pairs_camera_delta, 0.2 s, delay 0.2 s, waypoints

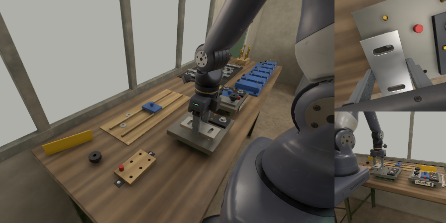R 109 46 564, -3 84 54, 59 -42 69, 58. Base. Camera 438, 2 -84 -54

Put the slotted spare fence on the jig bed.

position x=+0 y=+4 z=+5 rotation rx=+0.1 ry=+0.3 rz=-0.4 grip=-10 | base forward=+0 left=+0 turn_left=+0.0
